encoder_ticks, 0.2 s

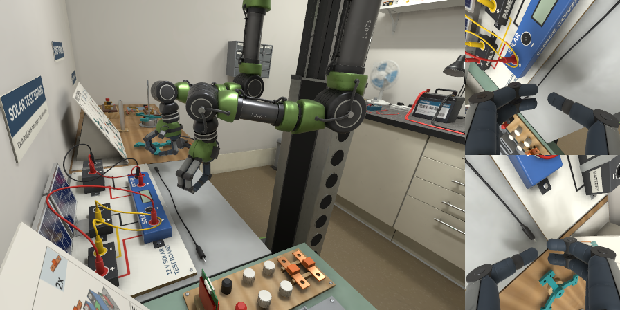R joints -3 -7 100 6 -105 32, 443 -225 69, 38 -23 -89, 80 -40 45, 12, tips 0 -15 129, 12 14 130, -12 14 130. L joints -21 -7 103 14 -104 57, 421 108 88, 36 21 -91, -75 -51 -41, 13, tips 0 16 130, 12 -14 130, -12 -14 131. Torso joints 735. Base. Camera 608 632 421, -46 -80 -37, -88 47 8
2010,1963,3191,2111,850,2413,12,0,-15,129,12,14,130,-12,14,130,1806,1968,3225,2209,867,2699,13,0,16,130,12,-14,130,-12,-14,131,735,0,0,2048

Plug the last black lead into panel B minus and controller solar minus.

1922,2007,3114,1991,804,2443,13,0,-15,129,12,14,130,-12,14,130,1816,2000,3167,2040,765,2592,13,0,16,130,12,-14,130,-12,-14,131,735,0,0,2048
